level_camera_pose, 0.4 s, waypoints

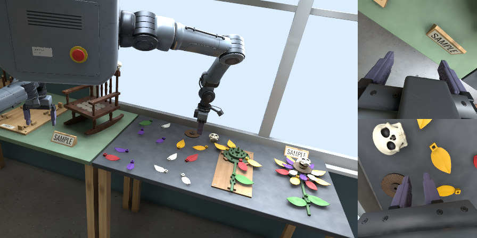R 199 669 1224, 0 100 1, -18 1 -98, 27. L -542 616 1046, 0 100 0, 98 0 17, 94. Base. Camera 739, 6 45 89, 99 -13 0
R550667556500600501482501402027 L365654511500600500598500517094 B500500500

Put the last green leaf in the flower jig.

R522668572500600500524500403027
